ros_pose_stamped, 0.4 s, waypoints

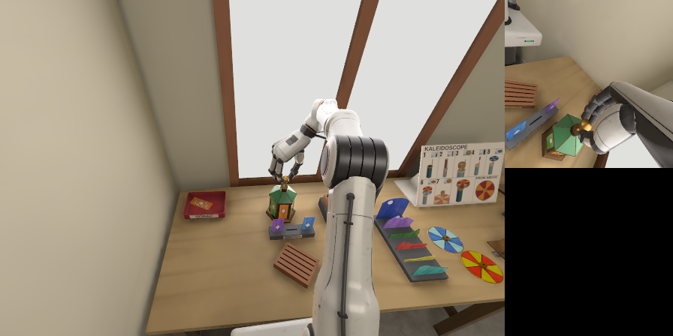R 649 -65 230, 1 1 -100, -23 97 0, 21, tips 22 43 176, 34 85 177, 9 85 177, -14 61 80, -31 59 72. Base. Camera 27 146 819, 76 -9 -64, -12 -99 0
pose: {position: {x: 0.6487, y: -0.0645, z: 0.2300}, orientation: {x: -0.118, y: 0.993, z: 0.003, w: 0.006}}
gripper: {position: 0.0211}
thumb: {thumb_x: 0.0219, thumb_y: 0.0430, thumb_z: 0.1761}
index: {index_x: 0.0339, index_y: 0.0855, index_z: 0.1775}
middle: {middle_x: 0.0091, middle_y: 0.0853, middle_z: 0.1775}
ring: {ring_x: -0.0140, ring_y: 0.0613, ring_z: 0.0796}
little: {little_x: -0.0310, little_y: 0.0592, little_z: 0.0722}
base: {forward: 0.0000, left: 0.0000, turn_left: 0.000}

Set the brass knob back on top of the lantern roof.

pose: {position: {x: 0.6484, y: -0.0643, z: 0.2211}, orientation: {x: -0.118, y: 0.993, z: 0.003, w: 0.006}}
gripper: {position: 0.0056}
thumb: {thumb_x: 0.0237, thumb_y: 0.0570, thumb_z: 0.1722}
index: {index_x: 0.0323, index_y: 0.0780, index_z: 0.1752}
middle: {middle_x: 0.0089, middle_y: 0.0796, middle_z: 0.1752}
ring: {ring_x: -0.0143, ring_y: 0.0610, ring_z: 0.0794}
little: {little_x: -0.0304, little_y: 0.0591, little_z: 0.0722}
base: {forward: -0.0001, left: 0.0000, turn_left: 0.000}
